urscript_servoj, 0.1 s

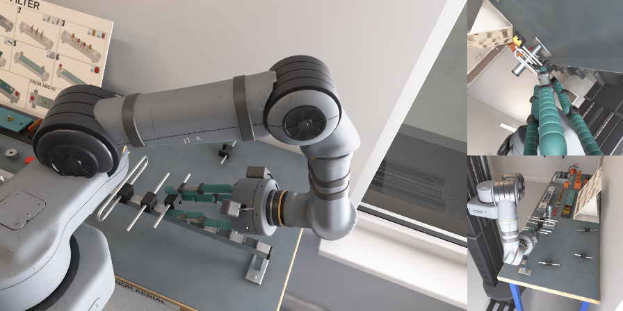R joints 2 66 65 99 -12 99 -115, 347 -81 976, -2 92 -38, 1 -38 -92, 37. Torso joints 837. Base. Camera -102 -303 1586, 70 19 -69, 37 -92 11
servoj([0.0394, 1.1596, 1.1389, 1.7221, -0.2052, 1.7319, -2.0071])
rq_move(181)
set_torso([0.837])
set_base([0.000, 0.000, 0.0000])

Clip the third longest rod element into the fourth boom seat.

servoj([0.0414, 1.1611, 1.1421, 1.7226, -0.2064, 1.7283, -2.0084])
rq_move(255)
set_base([0.000, 0.000, 0.0001])
